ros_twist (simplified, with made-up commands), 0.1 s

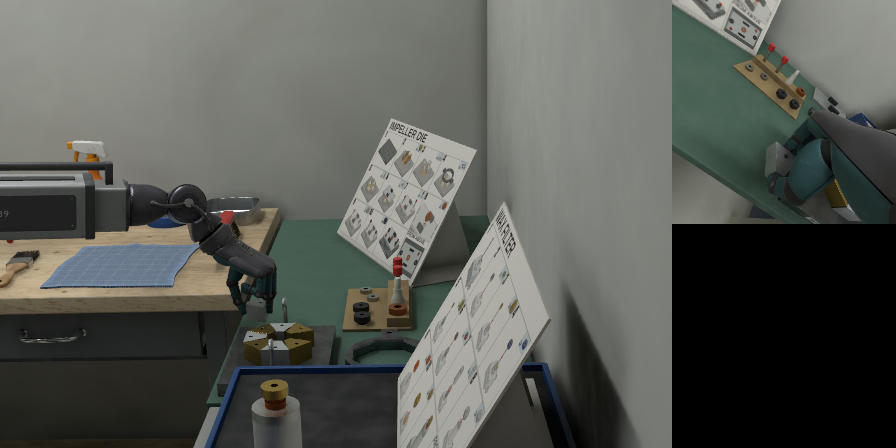R 641 -197 945, 1 -1 -100, 80 -60 1, 14, tips 15 22 122, 15 67 123, 7 34 81, -8 30 73, -17 32 64. Base. Camera -108 -1662 1573, 51 81 -28, 84 -54 -4

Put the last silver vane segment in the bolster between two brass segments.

twist: {linear: {x: -0.005, y: -0.116, z: 0.192}, angular: {x: 0.00, y: 0.00, z: 0.00}}
gripper: {position: 0.000}
thumb: {thumb_x: 0.000, thumb_y: 0.000, thumb_z: 0.000}
index: {index_x: 0.000, index_y: 0.000, index_z: 0.000}
middle: {middle_x: 0.000, middle_y: -0.001, middle_z: -0.013}
ring: {ring_x: 0.001, ring_y: -0.006, ring_z: -0.020}
little: {little_x: 0.003, little_y: -0.001, little_z: -0.014}
cmd_vel: {linear: {x: 0.000, y: 0.000}, angular: {z: 0.00}}
